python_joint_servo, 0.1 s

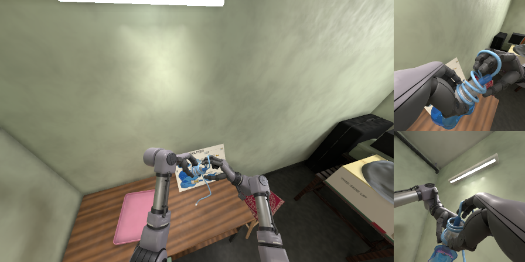R joints 34 1 66 112 -73 -59, 605 5 493, -3 98 -18, 42 17 89, 59, tips 15 10 125, 24 84 125, 5 84 125, -11 40 66, -27 38 59. L joints 38 -11 91 23 -97 17, 615 63 463, -20 -55 -81, -98 19 11, 35, tips 14 -19 125, 23 -73 126, 5 -64 126, -12 -43 55, -28 -40 50. Torso joints 704. Base. Head 6 40. Camera 245 9 1028, 76 8 -64, 10 -99 0
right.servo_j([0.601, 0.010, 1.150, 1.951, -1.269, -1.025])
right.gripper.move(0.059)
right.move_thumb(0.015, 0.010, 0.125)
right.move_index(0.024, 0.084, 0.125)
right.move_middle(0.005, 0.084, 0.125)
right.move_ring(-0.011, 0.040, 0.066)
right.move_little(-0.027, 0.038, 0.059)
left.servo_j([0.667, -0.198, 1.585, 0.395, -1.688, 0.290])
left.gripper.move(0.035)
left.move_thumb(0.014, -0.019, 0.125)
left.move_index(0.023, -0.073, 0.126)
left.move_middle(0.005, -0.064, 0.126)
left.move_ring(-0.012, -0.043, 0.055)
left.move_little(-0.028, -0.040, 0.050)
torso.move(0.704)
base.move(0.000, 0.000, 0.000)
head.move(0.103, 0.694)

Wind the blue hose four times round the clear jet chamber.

right.servo_j([0.588, 0.009, 1.180, 1.933, -1.246, -0.986])
right.gripper.move(0.057)
right.move_index(0.024, 0.083, 0.125)
right.move_middle(0.005, 0.083, 0.125)
right.move_ring(-0.012, 0.040, 0.065)
right.move_little(-0.027, 0.038, 0.060)
left.servo_j([0.670, -0.198, 1.578, 0.395, -1.684, 0.290])
left.gripper.move(0.020)
left.move_thumb(0.015, -0.034, 0.123)
left.move_index(0.022, -0.065, 0.125)
left.move_middle(0.005, -0.056, 0.123)
left.move_ring(-0.012, -0.044, 0.055)
left.move_little(-0.027, -0.040, 0.051)
head.move(0.101, 0.694)
